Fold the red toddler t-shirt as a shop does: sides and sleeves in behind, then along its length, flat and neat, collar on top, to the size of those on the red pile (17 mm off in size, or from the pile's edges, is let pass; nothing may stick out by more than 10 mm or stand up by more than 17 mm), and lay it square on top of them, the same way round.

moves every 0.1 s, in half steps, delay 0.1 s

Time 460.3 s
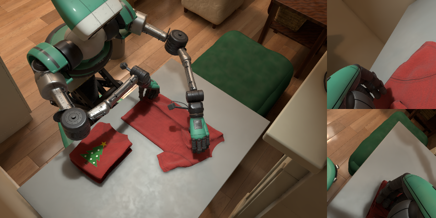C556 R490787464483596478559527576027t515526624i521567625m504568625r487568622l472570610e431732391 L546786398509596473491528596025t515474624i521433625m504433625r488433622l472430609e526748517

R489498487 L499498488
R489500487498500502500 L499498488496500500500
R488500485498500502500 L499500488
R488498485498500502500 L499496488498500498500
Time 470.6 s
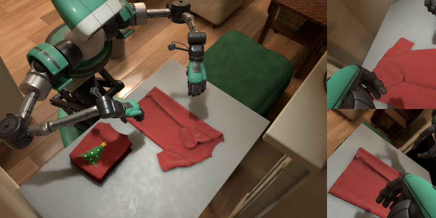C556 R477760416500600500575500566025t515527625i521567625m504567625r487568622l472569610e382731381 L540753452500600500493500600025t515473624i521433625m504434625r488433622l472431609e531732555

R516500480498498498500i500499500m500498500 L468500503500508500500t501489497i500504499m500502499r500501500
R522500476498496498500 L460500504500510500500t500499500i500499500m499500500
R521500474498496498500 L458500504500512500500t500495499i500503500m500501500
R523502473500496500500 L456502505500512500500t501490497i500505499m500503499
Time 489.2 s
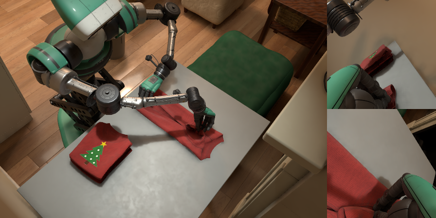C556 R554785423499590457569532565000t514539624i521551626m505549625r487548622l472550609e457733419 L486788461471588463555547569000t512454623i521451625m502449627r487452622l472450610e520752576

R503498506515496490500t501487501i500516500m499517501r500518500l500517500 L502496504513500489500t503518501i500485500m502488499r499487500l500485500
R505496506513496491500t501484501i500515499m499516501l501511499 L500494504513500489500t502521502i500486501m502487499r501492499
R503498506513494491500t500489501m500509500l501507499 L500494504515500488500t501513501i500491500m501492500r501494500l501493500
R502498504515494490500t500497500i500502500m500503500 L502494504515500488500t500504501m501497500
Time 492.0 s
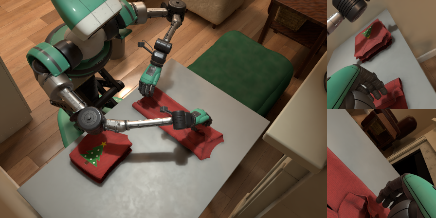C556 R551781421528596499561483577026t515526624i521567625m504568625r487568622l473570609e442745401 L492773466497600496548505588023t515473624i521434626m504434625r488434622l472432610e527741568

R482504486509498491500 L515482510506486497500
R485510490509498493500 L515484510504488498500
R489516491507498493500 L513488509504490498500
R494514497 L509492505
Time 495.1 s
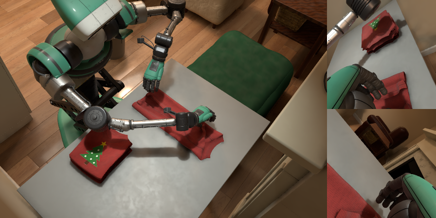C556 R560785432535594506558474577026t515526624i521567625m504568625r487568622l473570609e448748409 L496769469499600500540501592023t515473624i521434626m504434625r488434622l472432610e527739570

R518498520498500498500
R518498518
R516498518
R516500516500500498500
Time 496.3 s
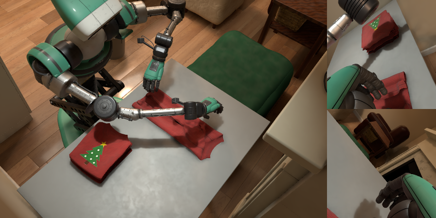C556 R567781440534594501558478578026t515526624i521567625m504568625r487568622l473570609e456741418 L496769468499600500540501592023t515473624i521434626m504434625r488434622l472432610e526739570

R501474506494502505500e506472503
R500470504494502505500e507470505
R498474504495502507500e507472507
R500482502496502504500
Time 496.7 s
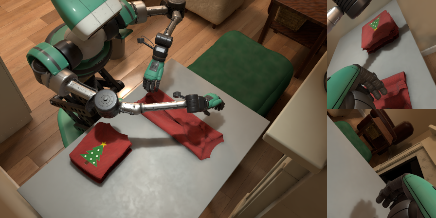C556 R567775441530595496561484578026t515526624i521567625m504568625r487568622l473570609e457735419 L496769468499600500540501592023t515473624i521434626m504434625r488434622l472432610e526739570

hold
R500498500
hold
R498498500
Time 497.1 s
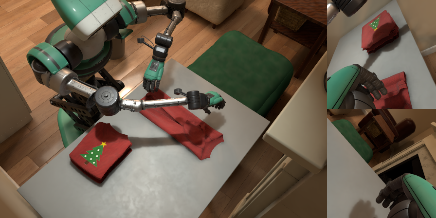C556 R567774441529596495561485578026t515526624i521567625m504568625r487568622l473570609e457734420 L496769468499600500540501592023t515473624i521434626m504434625r488434622l472432610e526739570

hold
R495498494500504500500 L506496501500498500500
R486492483500510500500 L520494502500494500500
R479488474500514502500 L532490503502490500500
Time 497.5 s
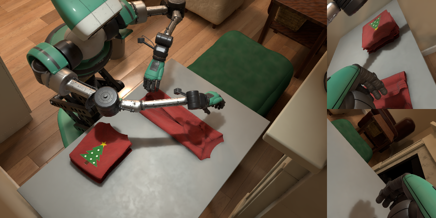C556 R566773440529596495563485576026t515526624i521567625m504568625r487568622l473570609e456734417 L498769469499600499538501593023t515473624i521434626m504434625r488434622l472432610e526739571

R475486473500514502500 L536488502502488500500
R475486475500516502500 L538488502500488500500
R475486473500516502500 L540490502500488498500
R473488473500518502500 L540490500500488498500
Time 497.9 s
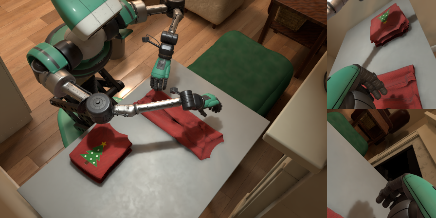C556 R561771434527596492572486568026t515526624i521567625m504568625r487568622l473570609e450732408 L505767469500600500530500595023t515473624i521434626m504434625r488434622l472432610e525738572

R473486471500518502500 L542490498500488500500
R473488471500518502500 L542490496500486500500
R473488471500520504500e469476471 L544490495500486500500
R473490471500522504500e471474473 L543492491500484498500e501492494
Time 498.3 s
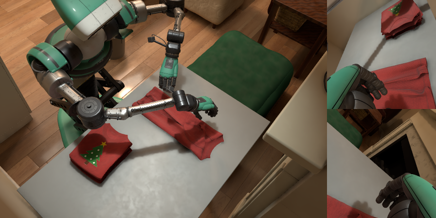C556 R555768428524596488580487558026t515526624i521567625m504568625r487568622l473570609e443729401 L514765468500600500521500598023t515473624i521434626m504434625r488434622l472432610e525737573

R473490471500522502500e471476475 L543494487500484498500e505492491
R473492473502522502500 L542496481500484498500
R473494473502522504500 L542498477496484500500
R475496475502524502500 L542500475494482499500
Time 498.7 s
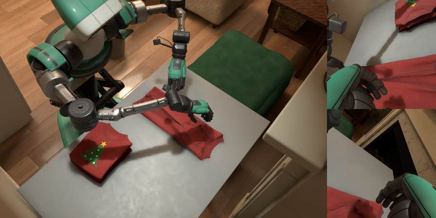C556 R550767422521597486589487544026t515526624i521567625m504568625r487568622l473570609e438724396 L523764465500600499510501600023t515473624i521434626m504434625r488434622l472432610e527737570

R475500476506524497500 L540500476492482499500
R476500478508522495500 L539502474490482497500
R475500476510522495500 L541502473490480497500
R476500478508522495500 L541504471490482497500
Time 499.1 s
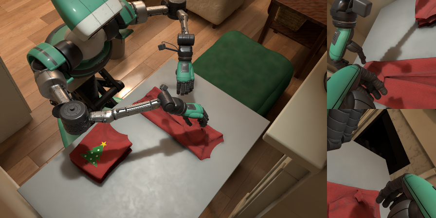C556 R545767417521597487594483529026t515526624i521567625m504568625r487568622l473570609e431723392 L532765459502600493496507600023t515473624i521434626m504434625r488434622l472432610e527738568

R476502478508522495500 L541504471490482497500
R478504480508522495500e474494487 L539506474490482497500
R478504482510522495500e477494488 L537506474490482499500
R480504484508520495500 L537508474492484499500
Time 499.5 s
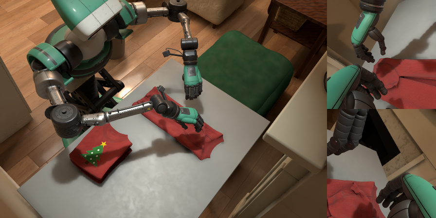C556 R540767413523597489597478512026t515526624i521567625m504568625r487568622l473570609e425722389 L540766453504599487484514598023t515473624i521434626m504434625r488434622l472432610e528739566

R480506486508520497500 L537510474492484499500
R483508488508518497500 L535510474492484497500
R485506488508518497500 L534510476492484497500
R485506490506518495500 L532510478492486497500
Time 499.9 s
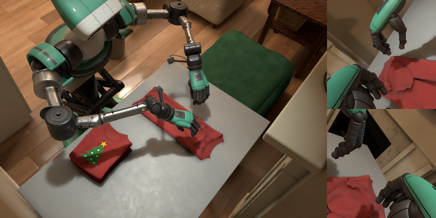C556 R537769410524597492597476498026t515526624i521567625m504568625r487568622l473570609e421723387 L548768448507598482473519594023t515473624i521434626m504434625r488434622l472432610e529741562

R485506492506516495500 L530510479492486499500
R487508493506516495500 L530510479492488499500e502502486
R489508495506516497500 L530510479494488499500
R490510497506514497500 L528510479494488497500
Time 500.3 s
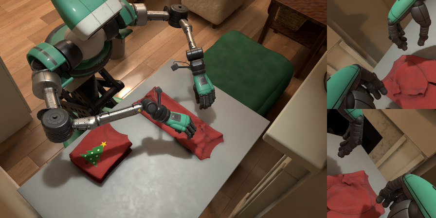C556 R534771409527596493595473484026t515526624i521567625m504568625r487568622l473570609e418725385 L555770442510597477464525590023t515473624i521434626m504434625r488434622l472432610e529742559

R492510497506514497500 L526512481494488499500
R494508497504510498500 L521510486494490499500
hold
hold
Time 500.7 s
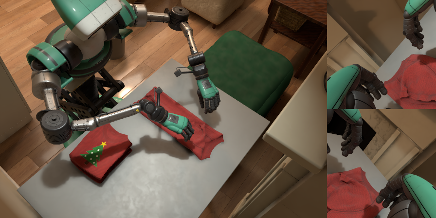C556 R533772408527596493593472478026t515526624i521567625m504568625r487568622l473570609e417727385 L558772440512596475460528587023t515473624i521434626m504434625r488434622l472432610e530744556

L498498500
hold
Lt504498500i500496500m500499500
Lt526487498i501475500m499487504r499494501l500499500
Lt546468485i503453494m499462505r498473502l497489499
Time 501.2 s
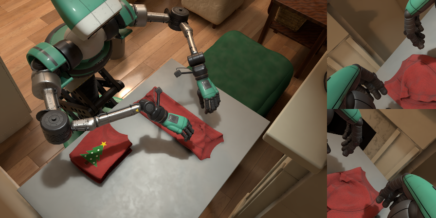C556 R533772408527596493594472479026t515526624i521567625m504568625r487568622l473570609e417727385 L558772440512596475460528587024t518472624i521431626m504433625r488434622l472432610e530744556

Lt545451469i505436477m500436492r496444493l493475496
Lt521443457i504453477m501430474r496435478l490459486
Lt496453463i502475482l491461481
Lt490472476i501491492l496475484
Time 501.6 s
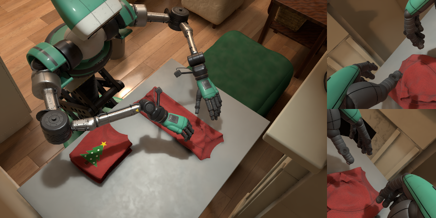C556 R533772408527596493594472479026t515526624i521567625m504568625r487568622l473570609e417727385 L558772440512596475460528587038t569416589i526365606m504359614r483370611l463398602e530744556

Lt491488491i501493493m500494493r500492492
Lt494496499r500495495l499494494
Rt504502500i500505501 Ll499496495
Rt528515497i501522501m500513504r500506501l500501500 Lm500499499r500498498
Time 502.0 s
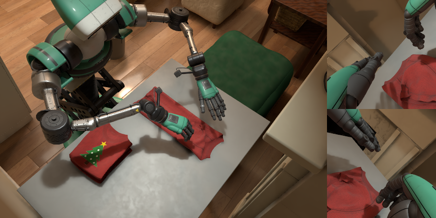C556 R533772408527596493594472479026t515526624i521567625m504568625r487568622l473570609e417727385 L558772440512596475460528587029t557397574i527357598m504347602r483357598l461379587e530744556

Rt547534485i503550491m500542503r499527502l497509500
Rt546551469i505560479m500570487r497555493l492526495
Rt520558457i504548475m501565476r496564478l489542485
Rt493547462i503527480m501538479r497544478l492538481
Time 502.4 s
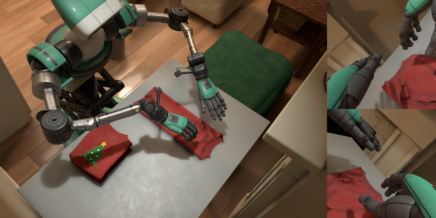C556 R533772408527596493594472479043t569567604i525624614m504625623r485610621l467588607e417727385 L558772440512596475460528587030t556396575i527356597m504347602r483355597l460378585e530744556

Rt486525480
Rt490510493i501505494m500507493r499509491l499509492
Rt495504498l499506493
R500504498 L502504498
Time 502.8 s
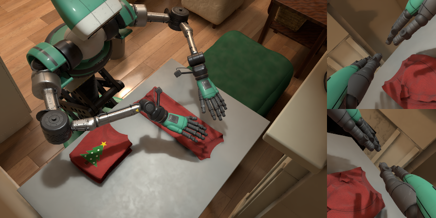C556 R533772408527596493594472479029t558603575i527643597m505652604r482644598l461620588e417727385 L558772440512596475460528587030t556396575i527356597m504347602r483355597l460378585e530744556

R503514494t498501500r500501499l499503497 L501512492
R505522491500502498500m500501499 L502522486
R507526491t501499500 L502526482498500500500
R507528489500500498500 L502528484498500498500
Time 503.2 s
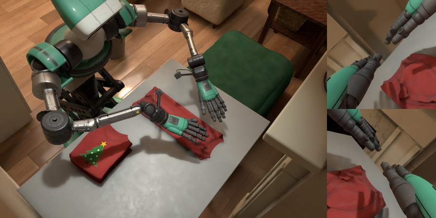C556 R534775407528596493593471478029t556604575i527643597m505653602r482645597l460623585e418729385 L559775438512596475460528587030t556396575i527356597m504347602r483355597l460378585e530746554

R507530489500500498500t499500500 L502530486498500498500
R507532491500500496500t499500500e502512500 L502532484496500498500
R505536493 L502534484
R505536491500500496500 L503538488498500498500
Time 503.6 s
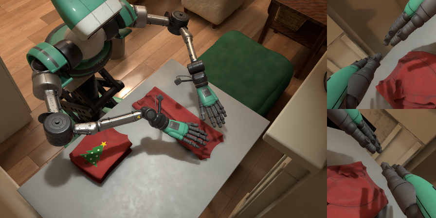C556 R535782405530595493593470478030t555604574i527643597m505654602r482645597l460623585e419732385 L559781434513595473460530587030t556396575i527356597m504347602r483355597l460378585e530749552

R503536494 L501536492498500498500
R502536496 L499536494496500498500e496510498
R502534500500500498500 L500536498
R500534500 L500532500
